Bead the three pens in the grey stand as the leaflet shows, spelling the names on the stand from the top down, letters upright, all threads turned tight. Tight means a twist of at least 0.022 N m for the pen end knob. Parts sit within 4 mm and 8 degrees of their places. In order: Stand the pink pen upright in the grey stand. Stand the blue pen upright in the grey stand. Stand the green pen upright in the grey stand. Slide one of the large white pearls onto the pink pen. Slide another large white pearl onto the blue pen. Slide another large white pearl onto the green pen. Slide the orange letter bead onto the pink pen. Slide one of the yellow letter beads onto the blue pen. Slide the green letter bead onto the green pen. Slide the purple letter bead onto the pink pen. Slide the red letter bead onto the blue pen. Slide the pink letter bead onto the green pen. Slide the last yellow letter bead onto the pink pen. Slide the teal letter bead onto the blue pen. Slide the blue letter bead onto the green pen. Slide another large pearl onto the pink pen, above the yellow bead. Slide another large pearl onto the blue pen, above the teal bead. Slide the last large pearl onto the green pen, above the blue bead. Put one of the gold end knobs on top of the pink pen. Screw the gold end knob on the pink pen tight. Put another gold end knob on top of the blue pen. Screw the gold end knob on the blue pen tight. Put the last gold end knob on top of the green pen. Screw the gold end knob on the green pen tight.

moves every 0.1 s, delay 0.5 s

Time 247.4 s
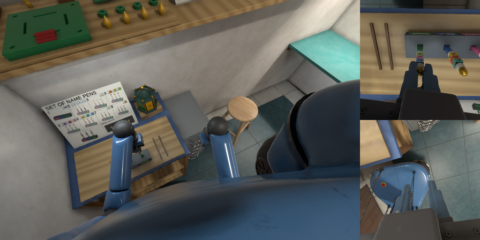C560 R534684322497600509594500535028e551649241 L446691316500600499403500477012e446651239

L500499500500465500500
L500500500500453500500
L500500500500446500500
L500500499500443500500
L500500500500443500500
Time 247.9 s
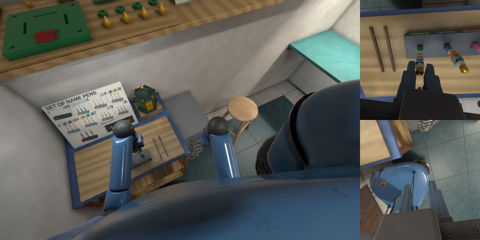C560 R534684322497600509594500535028e551649241 L446691316500600499403500476017e446651239

L500500500500443500500
L500499500500442500500
L500499500500442500500
L500500500500443500500
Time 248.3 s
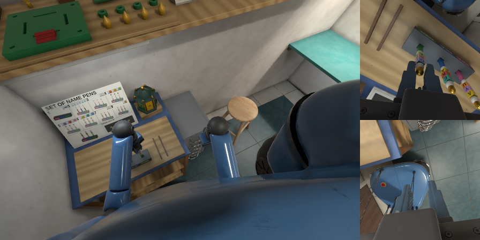C560 R534684322497600509594500535028e551649241 L446691316501600500444500417017e446651239

L500500500500443500500
L500500500500443500500
L500500500500443500500
L500500500500443500500
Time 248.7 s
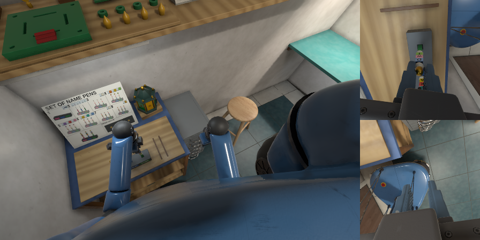C560 R534684322497600509594500535028e551649241 L446691316501600500529500404017e446651238

L500499500500442500500
L500499500500442500500
L500500500500443500500
L500500500500443499500
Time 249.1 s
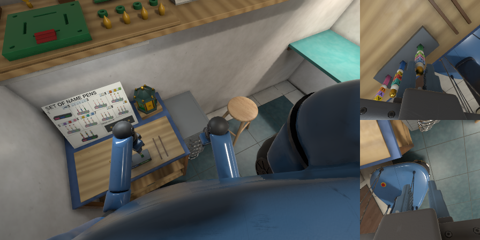C560 R534684322497600509594500535028e551649241 L446691316500600501592500460017e446651238

L500500500500443499500
L500500500500442500500
L500500500500442500500
L500499499500443500500
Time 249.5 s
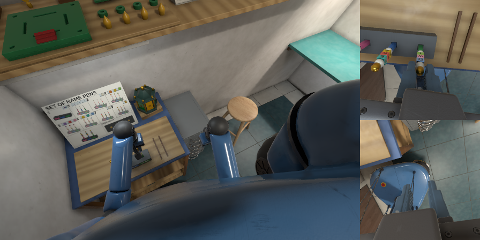C560 R534684322497600509594500535028e551649241 L446691316499600500589501545017e446651238

L500499499500443500500
L500500500500442500500
L500500500500442500500
L500500500500444500500
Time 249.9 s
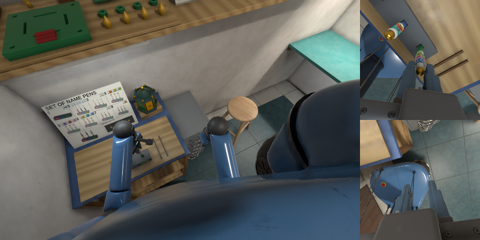C560 R534684322497600509594500535028e551649241 L446691316500600500523500597017e446651238

L501500500500450500500
L501500500500459500492
L500500500500476500500
hold
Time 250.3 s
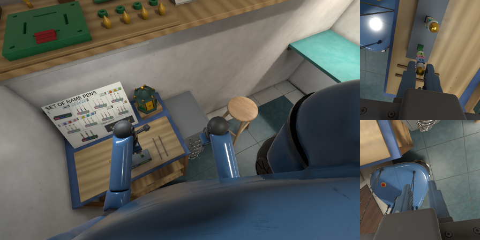C560 R534684322497600509594500535028e551649241 L446691316500600500440500580017e446651239

hold
hold
hold
L500499500500503500500
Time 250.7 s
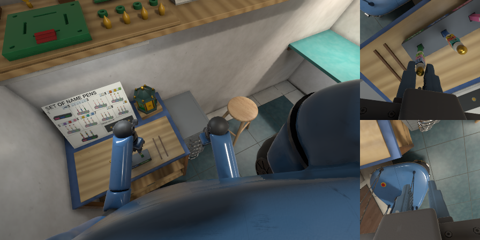C560 R534684322497600509594500535028e551649241 L446691316500600499403500524017e446651239

L500499500500517500500
L500500500500533500500
L500500500500546500500
L500500500500554500500
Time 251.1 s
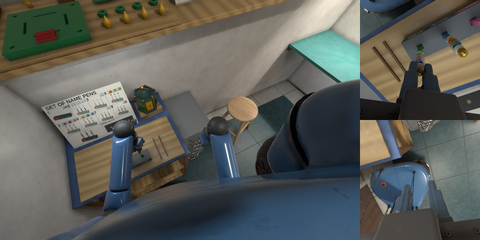C560 R534684322497600509594500535028e551649241 L446691316500600499402500521012e446651239

L500499500500557500500
L500499500500557500500
L500500500500557500500
L500500500500558500500
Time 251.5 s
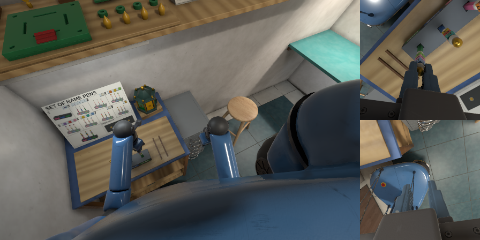C560 R534684322497600509594500535028e551649241 L446691316500600499416500554012e446651239

L500500499500558500500
L500499500500557500500
L500499500500557500500
L500500500500558500500
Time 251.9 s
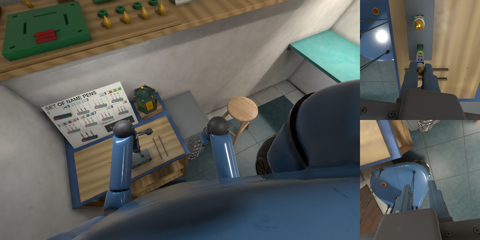C560 R534684322497600509594500535028e551649241 L446691316500600499486500599012e446651239

L500500500500558500500
L500500500500557500500
L500499500500557500500
L500499500500557500500
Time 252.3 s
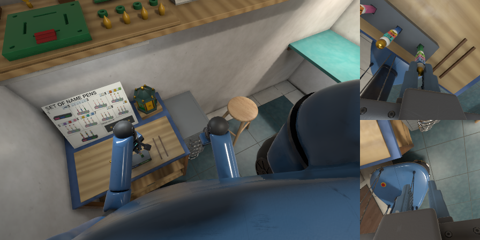C560 R534684322497600509594500535028e551649241 L446691316499600500567500575012e446651238

L500500500500557500500
L500500500500558500500
L500500500500558500500
L500499500500558500500
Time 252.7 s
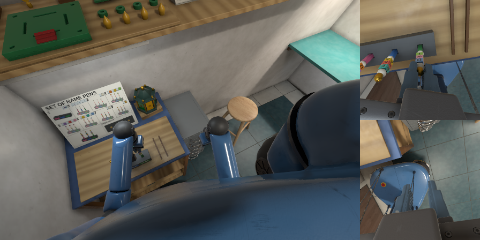C560 R534684322497600509594500535028e551649241 L446691316500600500600500496012e446651238

L500499500500557500500
L501500500500557500500
L501500499500557500500
L500500499500557500500
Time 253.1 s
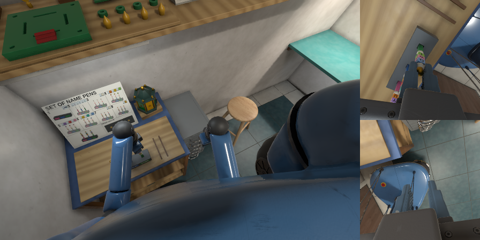C560 R534684322497600509594500535028e551649241 L446691316500600500561500421012e446651238

L500500500500557500500
L500499500500556500500
L500499500500551500500
L500500500500541500505
